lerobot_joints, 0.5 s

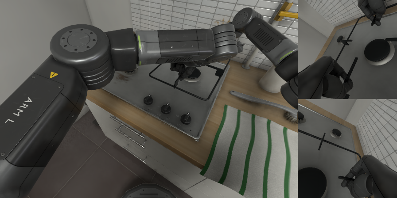R joints 94 32 -79 43 104 -62 -27, 701 -253 247, 0 11 -99, 82 57 6, 0, tips 10 52 118, 19 39 119, 6 45 63, -10 43 56, -22 42 51. L joints 106 -15 -96 65 66 -97 95, 528 -130 261, 0 11 -99, -94 -34 -4, 0, tips 16 -43 123, 17 -51 125, 6 -45 63, -10 -43 56, -22 -41 51. Torso joints 247. Base. Head 0 45. Camera 116 -4 612, 65 0 -76, 0 -100 0
{"right_j1.pos": 93.6, "right_j2.pos": 32.1, "right_j3.pos": -78.6, "right_j4.pos": 43.5, "right_j5.pos": 103.5, "right_j6.pos": -61.7, "right_j7.pos": -26.7, "right_grip.pos": 0, "right_thumb_x.pos": 10.0, "right_thumb_y.pos": 52.1, "right_thumb_z.pos": 118.0, "right_index_x.pos": 19.1, "right_index_y.pos": 39.0, "right_index_z.pos": 119.3, "right_middle_x.pos": 6.3, "right_middle_y.pos": 44.9, "right_middle_z.pos": 62.9, "right_ring_x.pos": -10.1, "right_ring_y.pos": 43.2, "right_ring_z.pos": 56.0, "right_little_x.pos": -21.8, "right_little_y.pos": 41.6, "right_little_z.pos": 50.9, "left_j1.pos": 106.3, "left_j2.pos": -14.6, "left_j3.pos": -96.0, "left_j4.pos": 64.6, "left_j5.pos": 65.6, "left_j6.pos": -97.4, "left_j7.pos": 94.8, "left_grip.pos": 0, "left_thumb_x.pos": 16.4, "left_thumb_y.pos": -43.0, "left_thumb_z.pos": 122.8, "left_index_x.pos": 16.8, "left_index_y.pos": -50.5, "left_index_z.pos": 125.1, "left_middle_x.pos": 6.3, "left_middle_y.pos": -45.1, "left_middle_z.pos": 62.6, "left_ring_x.pos": -10.0, "left_ring_y.pos": -43.3, "left_ring_z.pos": 55.6, "left_little_x.pos": -21.7, "left_little_y.pos": -41.5, "left_little_z.pos": 50.8, "t1.pos": 247.4, "forward.pos": 0.0, "left.pos": 0.0, "turn_left.pos": 0.0, "pan.pos": 0.1, "tilt.pos": 45.0}

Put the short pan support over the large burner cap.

{"right_j1.pos": 92.4, "right_j2.pos": 29.5, "right_j3.pos": -77.4, "right_j4.pos": 37.8, "right_j5.pos": 105.1, "right_j6.pos": -62.0, "right_j7.pos": -32.5, "right_grip.pos": 0, "right_thumb_x.pos": 28.8, "right_thumb_y.pos": 83.2, "right_thumb_z.pos": 94.9, "right_index_x.pos": 24.1, "right_index_y.pos": 19.1, "right_index_z.pos": 105.4, "right_middle_x.pos": 6.3, "right_middle_y.pos": 44.6, "right_middle_z.pos": 62.9, "right_ring_x.pos": -10.2, "right_ring_y.pos": 43.4, "right_ring_z.pos": 55.8, "right_little_x.pos": -21.4, "right_little_y.pos": 41.6, "right_little_z.pos": 51.0, "left_j1.pos": 102.6, "left_j2.pos": -16.7, "left_j3.pos": -94.1, "left_j4.pos": 60.6, "left_j5.pos": 60.8, "left_j6.pos": -98.6, "left_j7.pos": 94.2, "left_grip.pos": 0, "left_thumb_x.pos": 21.7, "left_thumb_y.pos": -82.0, "left_thumb_z.pos": 97.9, "left_index_x.pos": 26.7, "left_index_y.pos": -9.4, "left_index_z.pos": 95.6, "left_middle_x.pos": 6.3, "left_middle_y.pos": -44.7, "left_middle_z.pos": 62.9, "left_ring_x.pos": -10.2, "left_ring_y.pos": -43.6, "left_ring_z.pos": 55.4, "left_little_x.pos": -21.0, "left_little_y.pos": -40.7, "left_little_z.pos": 51.6, "t1.pos": 246.5, "forward.pos": 0.0, "left.pos": 0.0, "turn_left.pos": 0.0, "pan.pos": 0.2, "tilt.pos": 45.0}
